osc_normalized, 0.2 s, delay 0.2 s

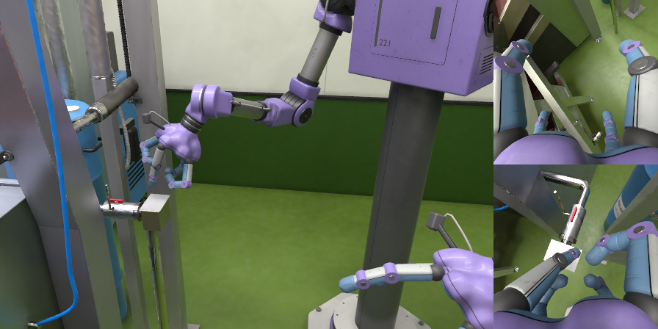R 662 -399 865, 55 -25 -80, -83 -26 -50, 15, tips 0 0 179, 34 0 132, 0 35 132, -34 0 132. L 680 331 897, 45 -57 -68, -78 -63 1, 195, tips 0 110 179, 110 0 179, 0 -110 179, -110 0 179. Camera 1165 512 1413, -62 -65 -44, -73 69 0

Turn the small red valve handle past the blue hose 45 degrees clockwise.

[0.000, 0.000, 0.000, 0.000, 0.000, 0.000, 0.85, 0.000, 0.000, 0.000, 0.000, 0.000, 0.000, 0.000, 0.000, 0.000, 0.000, 0.000, 0.000, 0.000, 0.000, 0.000, 0.000, 0.000, 0.000, -1.00, 0.000, 0.000, 0.000, 0.000, 0.000, 0.000, 0.000, 0.000, 0.000, 0.000, 0.000, 0.000]
